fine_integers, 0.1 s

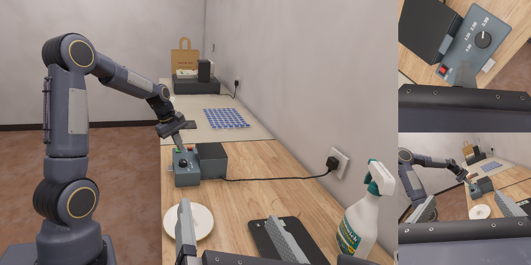R 372 -72 353, 2 100 -9, 95 -5 -30, 110. L 359 519 120, 35 -6 -93, -84 -45 -29, 0. Camera 295 -269 572, 15 88 -44, 99 -16 3
37246,-7220,35331,-14282,-10144,-9617,11000,35925,51895,12025,-25113,15628,-5066,0

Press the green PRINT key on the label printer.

37233,-7230,35337,-14275,-10149,-9629,11000,35794,53441,11686,-27302,10953,-6897,0
